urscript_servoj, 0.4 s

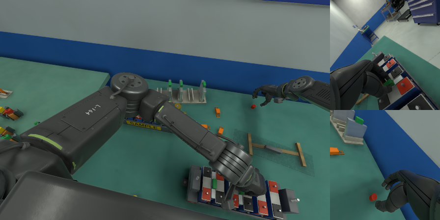R joints 82 41 -117 50 136 -30 -44, 655 -332 908, -1 0 -100, 87 49 0, 37, tips 13 16 105, 20 65 105, 5 65 105, -8 34 55, -18 33 50. L joints 71 -3 -103 112 47 -54 37, 235 -203 960, -1 -1 -100, -2 100 -1, 8, tips 12 -28 105, 20 -48 106, 5 -49 105, -8 -36 47, -18 -35 43. Torso joints 810. Base. Head 12 55. Camera 125 13 1469, 56 12 -82, 21 -98 0
servoj([1.4261, 0.7122, -2.0494, 0.8786, 2.3751, -0.5151, -0.7725]) # right
rq_move(139) # right
set_thumb([0.013, 0.016, 0.105]) # right
set_index([0.020, 0.065, 0.105]) # right
set_middle([0.005, 0.065, 0.105]) # right
set_ring([-0.008, 0.034, 0.055]) # right
set_little([-0.018, 0.033, 0.050]) # right
servoj([1.2461, -0.0546, -1.8008, 1.9582, 0.8217, -0.9501, 0.6433]) # left
rq_move(229) # left
set_thumb([0.012, -0.028, 0.105]) # left
set_index([0.020, -0.048, 0.106]) # left
set_middle([0.005, -0.049, 0.105]) # left
set_ring([-0.008, -0.036, 0.047]) # left
set_little([-0.018, -0.035, 0.043]) # left
set_torso([0.810])
set_base([0.000, 0.000, 0.0000])
set_head([0.2105, 0.9586])

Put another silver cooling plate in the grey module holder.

servoj([1.4278, 0.7127, -2.0507, 0.8802, 2.3744, -0.5153, -0.7709]) # right
rq_move(167) # right
set_thumb([0.013, 0.017, 0.105]) # right
set_index([0.020, 0.061, 0.105]) # right
set_middle([0.005, 0.061, 0.105]) # right
set_little([-0.017, 0.032, 0.050]) # right
servoj([1.2227, -0.0468, -1.7695, 1.9690, 0.8246, -0.9841, 0.6182]) # left
rq_move(210) # left
set_thumb([0.012, -0.025, 0.105]) # left
set_index([0.020, -0.051, 0.106]) # left
set_middle([0.005, -0.052, 0.105]) # left
set_ring([-0.008, -0.034, 0.047]) # left
set_little([-0.018, -0.034, 0.044]) # left
set_base([0.000, 0.000, 0.0001])
set_head([0.2132, 0.9589])
